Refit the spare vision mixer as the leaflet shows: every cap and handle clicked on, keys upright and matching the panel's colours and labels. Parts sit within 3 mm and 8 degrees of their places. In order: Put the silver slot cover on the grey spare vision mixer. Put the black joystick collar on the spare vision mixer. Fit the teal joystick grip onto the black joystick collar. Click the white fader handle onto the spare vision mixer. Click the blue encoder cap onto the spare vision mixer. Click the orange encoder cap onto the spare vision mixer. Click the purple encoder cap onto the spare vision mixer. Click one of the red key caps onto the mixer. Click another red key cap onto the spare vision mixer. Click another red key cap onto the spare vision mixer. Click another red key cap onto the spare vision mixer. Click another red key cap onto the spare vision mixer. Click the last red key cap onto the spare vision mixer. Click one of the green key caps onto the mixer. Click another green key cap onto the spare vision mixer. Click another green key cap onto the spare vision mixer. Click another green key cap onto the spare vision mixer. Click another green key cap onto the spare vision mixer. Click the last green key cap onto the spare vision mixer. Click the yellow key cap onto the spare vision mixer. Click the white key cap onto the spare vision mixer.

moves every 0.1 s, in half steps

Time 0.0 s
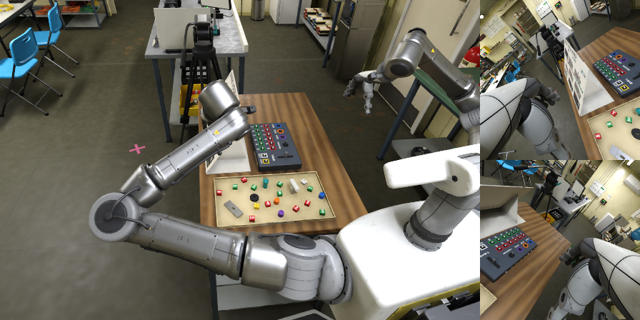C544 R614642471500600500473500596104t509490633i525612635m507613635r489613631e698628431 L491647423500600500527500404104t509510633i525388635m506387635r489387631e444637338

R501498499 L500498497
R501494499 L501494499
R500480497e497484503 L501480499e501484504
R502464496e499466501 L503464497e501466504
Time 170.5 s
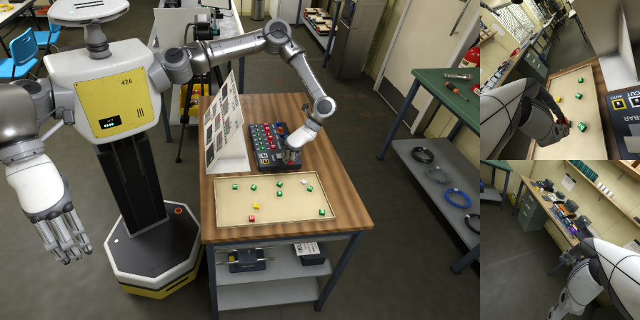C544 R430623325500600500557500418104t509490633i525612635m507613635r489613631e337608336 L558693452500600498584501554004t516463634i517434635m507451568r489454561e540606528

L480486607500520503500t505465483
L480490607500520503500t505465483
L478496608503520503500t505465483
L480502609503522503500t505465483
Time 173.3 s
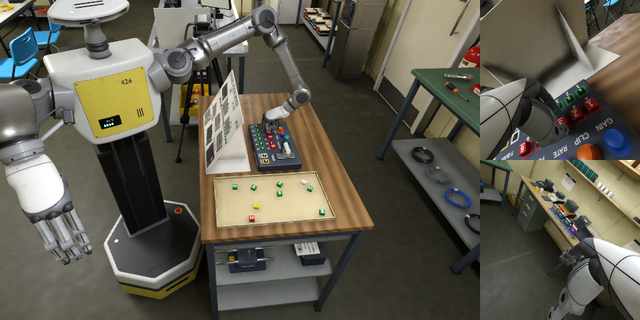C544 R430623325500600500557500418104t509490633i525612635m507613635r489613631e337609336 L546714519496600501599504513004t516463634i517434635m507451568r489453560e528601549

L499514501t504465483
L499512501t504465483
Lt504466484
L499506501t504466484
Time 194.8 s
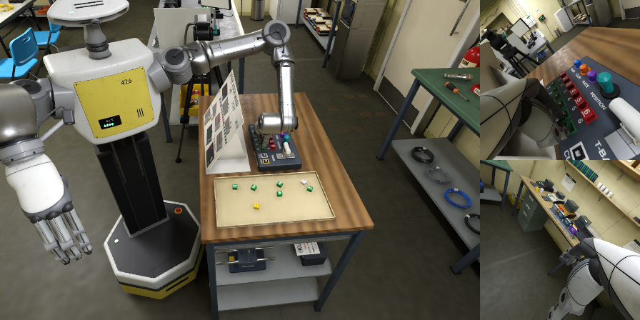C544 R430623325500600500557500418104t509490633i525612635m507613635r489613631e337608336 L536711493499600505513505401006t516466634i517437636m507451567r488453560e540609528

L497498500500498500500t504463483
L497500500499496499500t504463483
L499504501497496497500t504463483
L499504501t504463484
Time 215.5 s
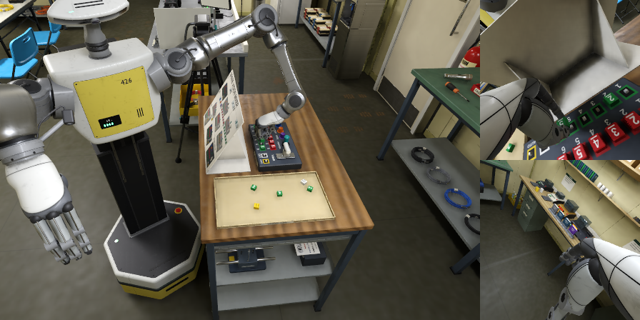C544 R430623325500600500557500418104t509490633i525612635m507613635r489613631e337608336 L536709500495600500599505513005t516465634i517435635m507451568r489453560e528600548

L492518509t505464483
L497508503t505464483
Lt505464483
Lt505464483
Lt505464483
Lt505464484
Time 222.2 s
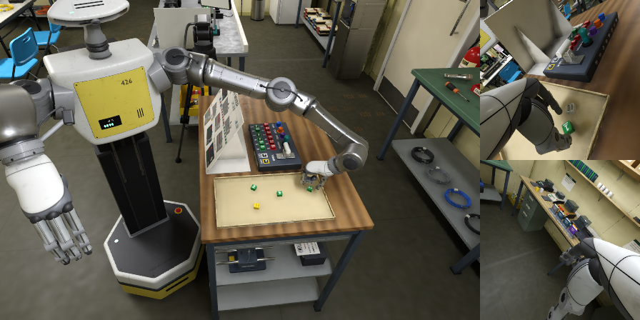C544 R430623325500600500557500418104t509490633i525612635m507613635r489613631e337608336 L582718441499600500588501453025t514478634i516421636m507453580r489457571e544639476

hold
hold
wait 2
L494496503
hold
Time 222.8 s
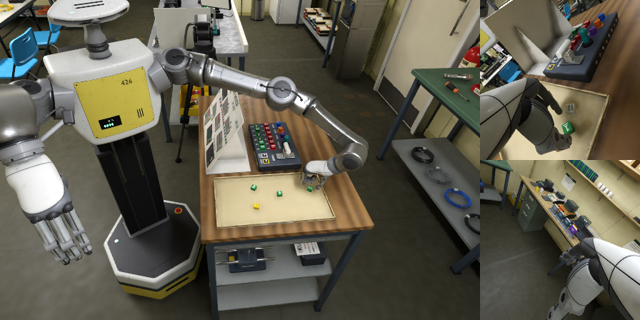C544 R430623325500600500557500418104t509490633i525612635m507613635r489613631e337608336 L582718441500600500588500453025t514478634i516421636m507453580r489457571e544638477

hold
hold
L497506500t501496500i500504500
L497516500t501495500i500506500
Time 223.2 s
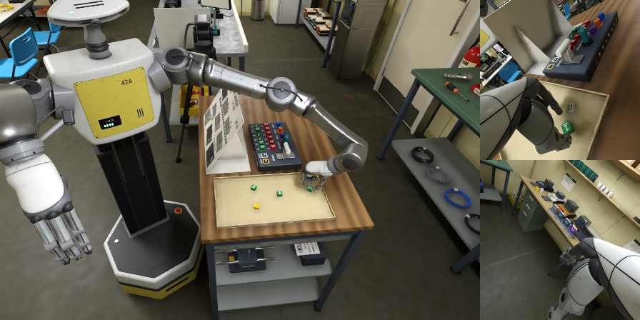C544 R430623325500600500557500418104t509490633i525612635m507613635r489613631e337608336 L582719441499600500588501453022t514476634i517423636m507453580r489457571e544639476

L497520500500500497500t501495500
L497518500t501496500i500506500
L496512501t501496500i500506500
L496506501t501496500i500506500
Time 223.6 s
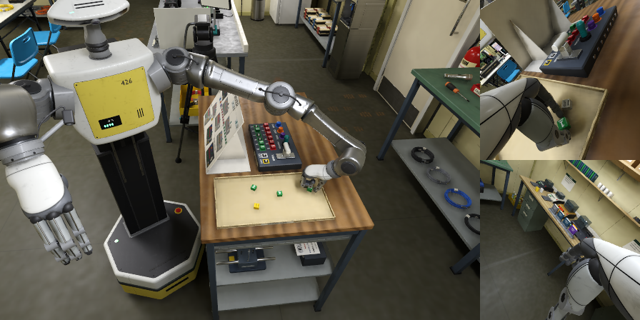C544 R430623325500600500557500418104t509490633i525612635m507613635r489613631e337608336 L583723441501600500588500453013t515471634i517430636m507453580r489457571e543642475

Lt501496500i500506500
Lt501496500i501506500
Lt501496500i501506500
Lt500494499i501508498
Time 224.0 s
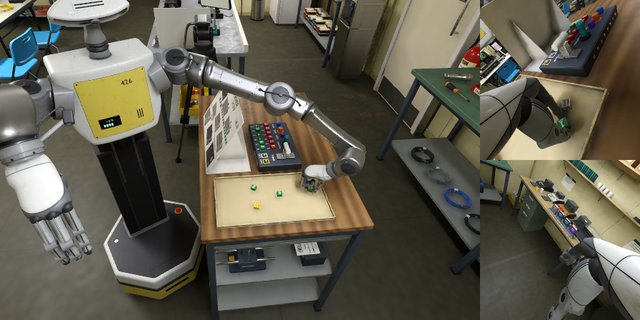C544 R430623325500600500557500418104t509490633i525612635m507613635r489613631e337608336 L582723441501600500588500453008t515468635i517435637m507453580r489457571e543642474

Lt502480493i503521491m500500498r500500497
L497496503t504467486i506532484m500500496
L494488503t504463483i507534481r500500497
L494478503t504462483i507535482m500500497r500500497
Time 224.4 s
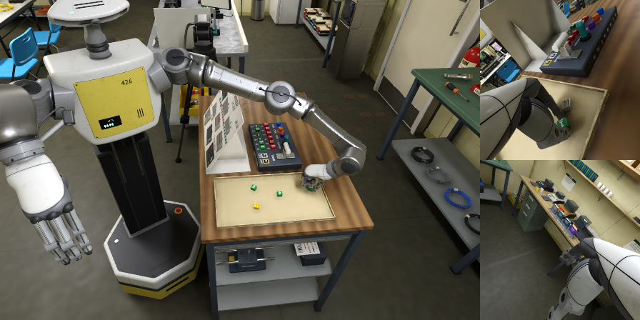C544 R430623325500600500557500418104t509490633i525612635m507613635r489613631e337608336 L582722441501600500588499453005t516466634i517437635m507453576r489457568e543642475

L492460509t504463483m500500497r500500497
L488442516500498500500t504463483i507535481m500500497r500500497
L480426531500494503500t504464484m500500497r500499497
L472420549500490503500t504464484m500500497r500499497
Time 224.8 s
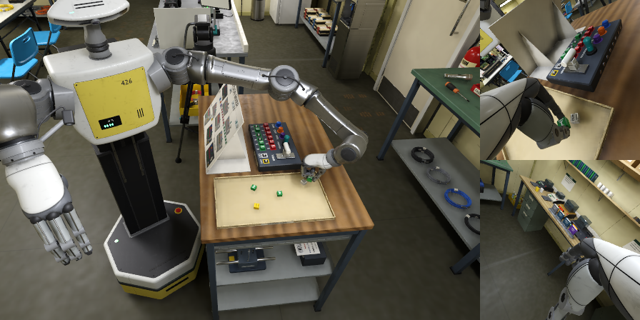C544 R430623325500600500557500418104t509490633i525612635m507613635r489613631e337608336 L580710445501600500590500456005t516466634i517436636m507453573r489456564e546632484

Re504502499 L464422567500488503500t504464484m500500497r500499497e510428593
L456432577500486503500t504464484m500500497r500499497
L453446585500482503500t504464484m500500497
L451456589501482504500t504464484m500499497r500499499
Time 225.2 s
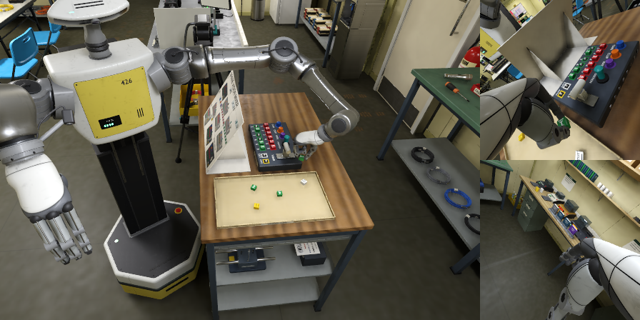C544 R430623325500600500557500418104t509490633i525612635m507613635r489613631e337608336 L571697462501600500594499466005t516466634i517436636m507452569r489455561e546616507

L449464593501482504500t504464484r500498499
L447472593501482504500t504464484
L446478596501482504500t504464484
L446484596501480504500t504464484
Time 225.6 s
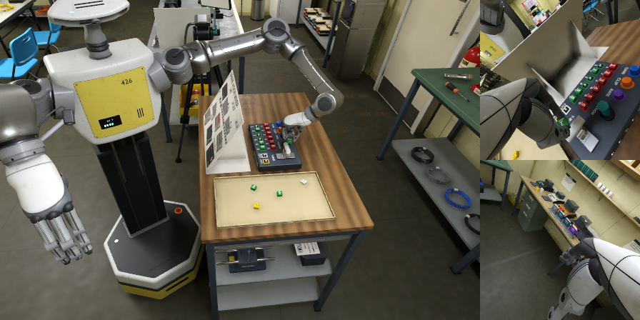C544 R430623325500600500557500418104t509490633i525612635m507613635r489613631e337608336 L560691481499600501598501478006t516466634i517436636m507451568r489453560e539607529

L446490599501480504500t504464484
L446494599498482504500t504464484
L445500597498482504500t504464484
L445506597500480503500t504464484
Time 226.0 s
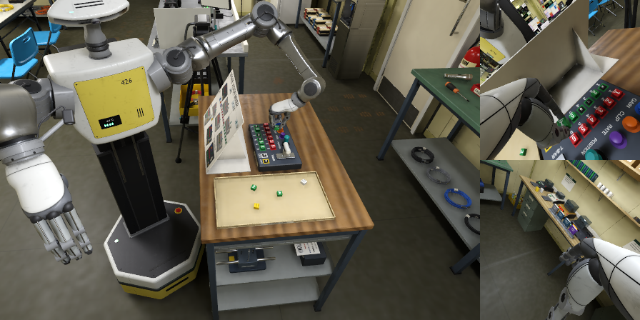C544 R430623325500600500557500418104t509490633i525612635m507613635r489613631e337608336 L548691501498600500600502492006t516466634i517436636m507451568r489453560e528599547

L448512598500480503500t504464484
L448518595500482503500t504464484e454470544
L448526592500484503500t504464484e458478537
L450534588500484503500t504464484e467484529
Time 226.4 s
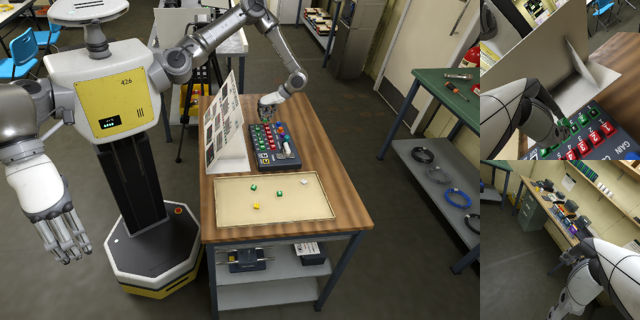C544 R430623325500600500557500418104t509490633i525612635m507613635r489613631e337609336 L538697521496600500600504505006t516466634i517436636m507451568r489453560e517591557

L459542577501486501500t504464484
L467548562501488501500t504464484
L476548543501492501500t504464484
L484542525500496500500t504464484
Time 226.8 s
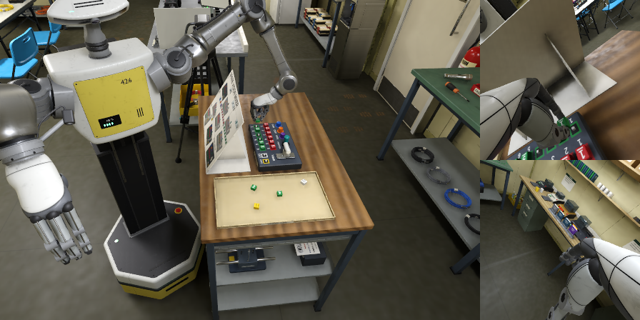C544 R430623325500600500557500418104t509490633i525612635m507613635r489613631e337608336 L531707533495600500599505513006t516466634i517436636m507451568r489453560e516591558

L491530511t504464484
L494518505t504464484
L496508501t504464484
Lt504464484
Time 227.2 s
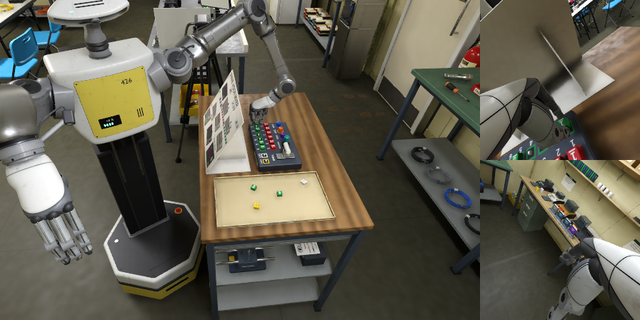C544 R430623325500600500557500418104t509490633i525612635m507613635r489613631e337608336 L531711534495600500599505513006t516466634i517436636m507451568r489453560e518592557

Lt504464484
Lt504464484
Lt504464484
L497498500500498500500t504464484
L497500500t504464484
L496502498500494497500t504464484
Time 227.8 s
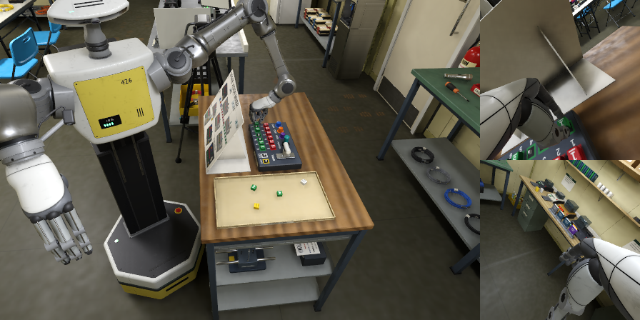C544 R430623325500600500557500418104t509490633i525612635m507613635r489613631e337608336 L531711533495600500599505514006t516466634i517436636m507451568r489453560e518593557

L496504498t504464484
L497504500t504464484
L497506500t504464484
L497512500t504464484
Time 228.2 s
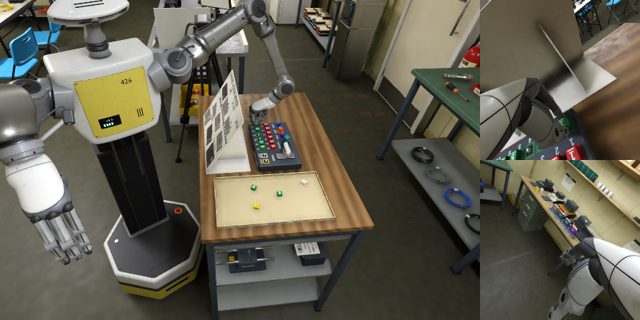C544 R430623325500600500557500418104t509490633i525612635m507613635r489613631e337608336 L531713533496600500599504516006t516466634i517437636m507451568r489453560e518593557

L497514500t504464484
L499514501t504464484
L497512503t504464484
Lt504464484
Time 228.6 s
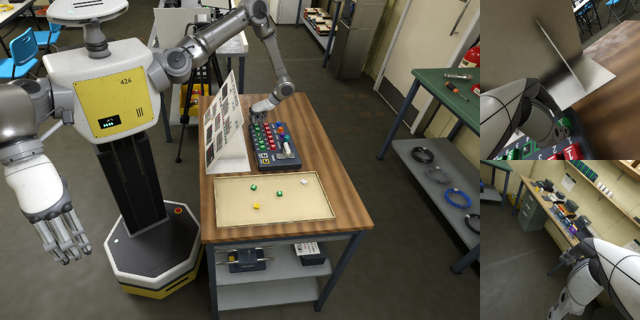C544 R429623325500600500557500418104t509490633i525612635m507613635r489613631e337608336 L531714533497600500599503516006t516466634i517437635m507451568r489453560e520594556

L497508503t504464484
L497504503t504464484
L497496503t504464484
L497490503t504464484
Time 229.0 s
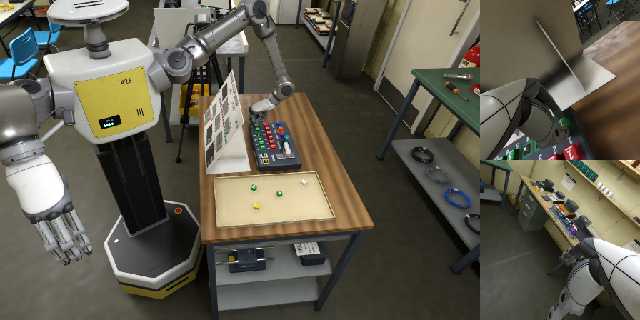C544 R430623325500600500557500418104t509490633i525612635m507613635r489613631e337609336 L531714533497600500599503516006t516466634i517436636m507451568r489453560e519594556

L496490501t504464484
L496494501t504464484
L496496501t504464484
Lt504464484
Lt504464484
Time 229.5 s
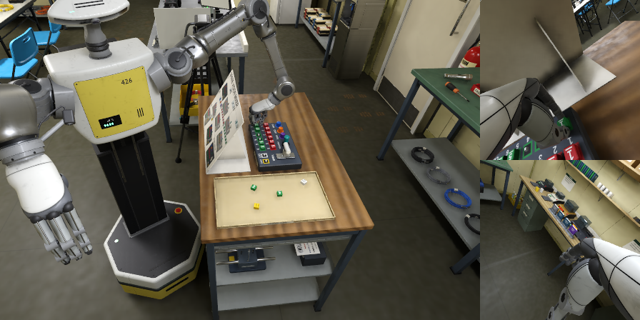C544 R430623325500600500557500418104t509490633i525612635m507613635r489613631e337608336 L531714533496600500599504516006t516466634i517437635m507451568r489453560e519594556

Lt504464484
Lt504464484
Lt502481494i503519493
L497498503t500501500i500501500
Li500499500
L497496500
Lt500500499i500500499
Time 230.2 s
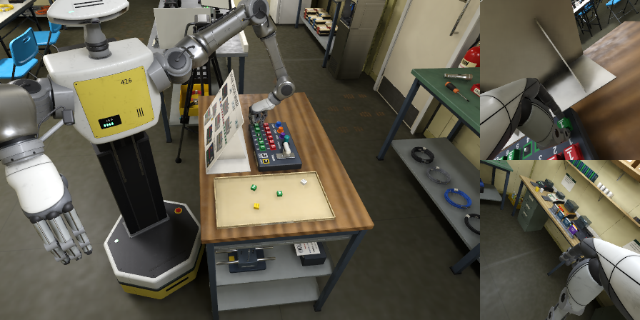C544 R430623325500600500557500418104t509490633i525612635m507613635r489613631e337608336 L531714533496600500599504516010t515469634i517434636m507451568r489453560e519594556

L497494500i500499500
L497490500t500503500i500495500m500500501r500500501
L497484500t499507500i500490499m500500502r500502505
L497480500t498509500i499489499m500501508
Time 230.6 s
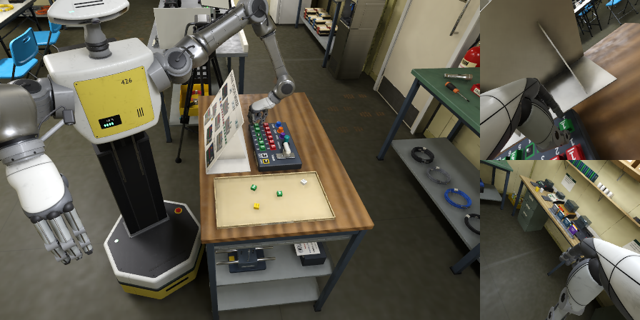C544 R430623325500600500557500418104t509490633i525612635m507613635r489613631e337608336 L531712533496600500599504516018t515473634i517428635m507452569r489454563e518593557

L501478499501498499500i499492500m500501505r500501506
L508474491500496500500t500503500m499500507r500501506
L520464477500494500500m499500506r500501505
L534458457500490500500m500500502r500502504
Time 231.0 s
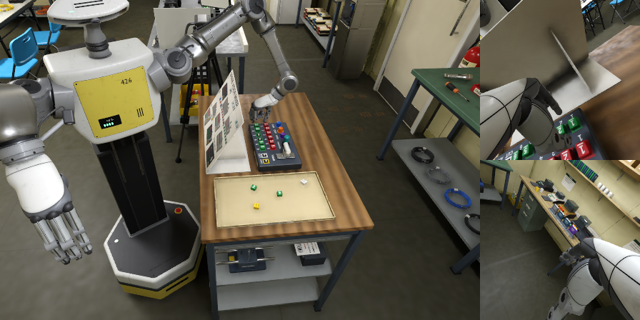C544 R430623325500600500557500418104t509490633i525612635m507613635r489613631e337608336 L534705530497600500598503519025t514478634i516421635m506453578r489456570e516591558

L548454436500484500500m500500502r500501502
L555458421500478500500t500499500m500500502
L556462410500476497500m500500502
L549468402500474497500m500500502
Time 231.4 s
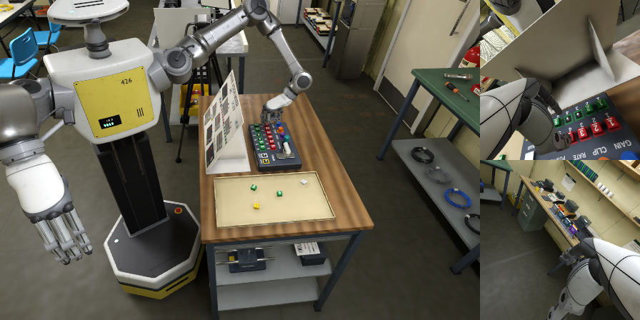C544 R430623325500600500557500418104t509490633i525612635m507613635r489613631e337608336 L546697512497600500594503534024t514477634i516421635m507453579r489457571e520593555

L541474399499472499500
L529478394499472499500
L518484391499470499500
L502490388500468497500
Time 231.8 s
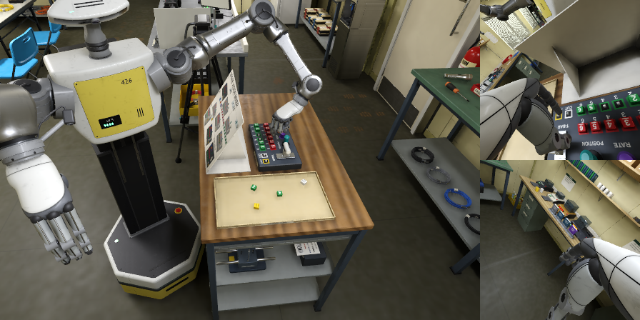C544 R430623325500600500557500418104t509490633i525612635m507613635r489613631e337608336 L553693490498600500584502554024t514477634i516421635m507453580r489457571e526597550

L486494389500468497500
L472500391499470499500
L458506396499470499500
L446514401497470497500
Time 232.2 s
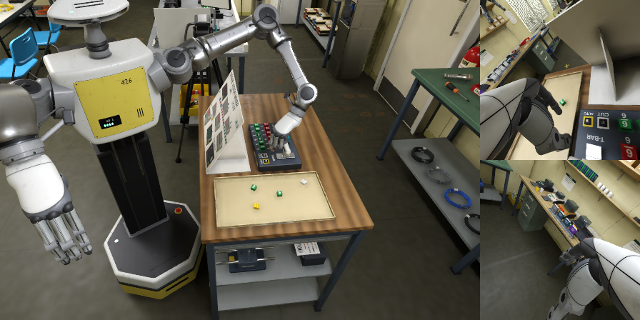C544 R430623325500600500557500418104t509490633i525612635m507613635r489613631e337608336 L547694467498600501570501571024t514477634i516421635m507453580r489457571e530600545

L435522406497472497500
L428532414499474499500e523518466
L425542422499478499500e526520458
L430550434497480500500
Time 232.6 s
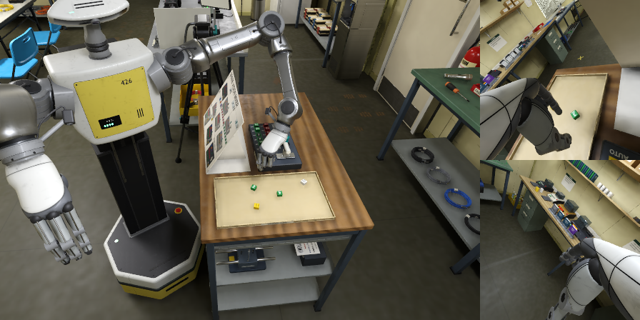C544 R430623325500600500557500418104t509490633i525612635m507613635r489613631e337609336 L532704447499600501555500584024t514477634i516421635m507453580r489457571e536606536

L438558448497484500500
L452560465499488499500
L469556480
L482544492499498499500
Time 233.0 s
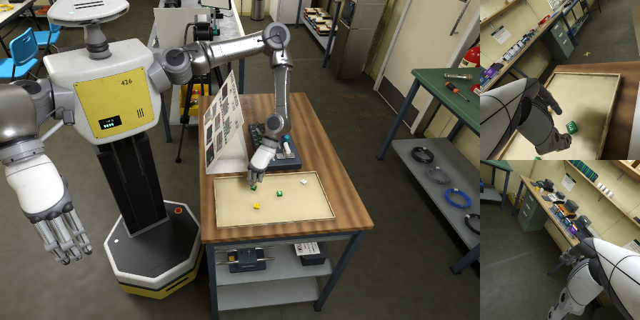C544 R430623325500600500557500418104t509490633i525612635m507613635r489613631e337609336 L525715441499600501550500586024t514477634i516421635m507453580r489457571e540611529

L492530500
L496514501
L496504501
hold
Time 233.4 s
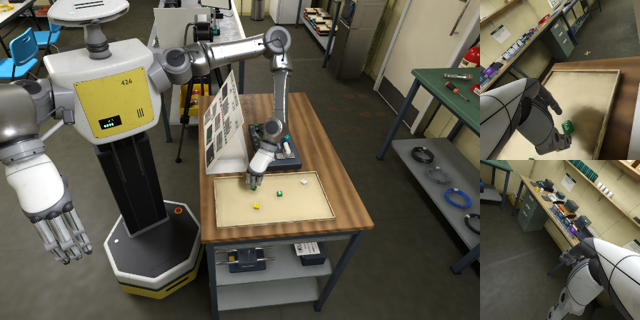C544 R430623325500600500557500418104t509490633i525612635m507613635r489613631e337609336 L525718441500600500550500587024t514477634i516421635m507453580r489457571e541613528

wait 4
L500500500
hold
hold
hold
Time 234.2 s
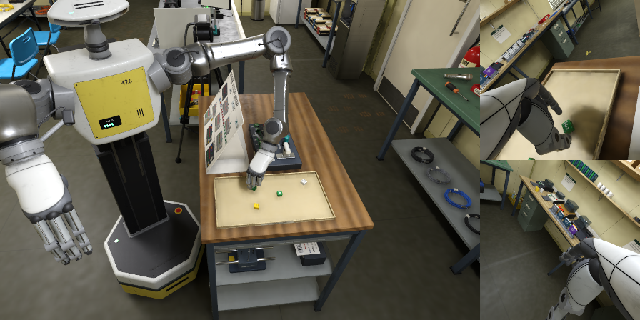C544 R430623325500600500557500418104t509490633i525612635m507613635r489613631e337609336 L525718441500600500550500587024t514477634i516421635m507453580r489457571e541614528

L497506503t500498500i500504500
L497514503499500499500t500496500i500505500
L497518500i500505500
L497518500t500497501i500506500
